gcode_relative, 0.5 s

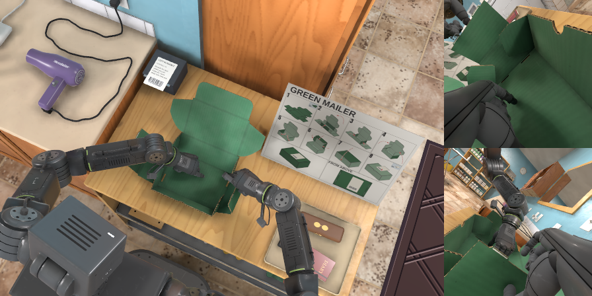R 458 -143 899, 9 46 -88, 16 87 47, 30, tips 13 10 91, 13 69 92, 5 36 62, -8 33 56, -18 33 50. L 467 10 792, 11 0 -99, -15 99 -1, 57, tips 13 10 103, 13 -84 105, 5 -37 62, -8 -34 55, -18 -33 50. Base. Camera 86 -252 2230, 33 13 -94, 41 -91 2

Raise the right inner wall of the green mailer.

T1 G91 G1 X0.5 Y0.0 Z-0.4 A-0.8 B0.0 C0.0 S28.7
T1 M100 (thumb) -1.2 0.2 -0.2
T2 G91 G1 X0.0 Y0.0 Z0.0 A0.0 B0.0 C0.0 S42.4
